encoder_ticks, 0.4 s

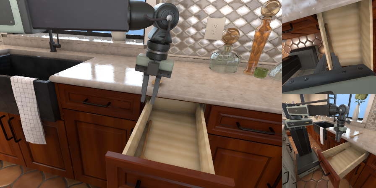R joints -24 201 3 -96 -68, 682 287 951, -12 0 -99, 99 3 -12, 22. Torso joints 705. Camera 771 -211 1201, -20 88 -42, 97 24 4
1781,201,2077,955,1272,22,705

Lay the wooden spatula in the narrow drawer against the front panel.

1780,200,2076,957,1272,22,662
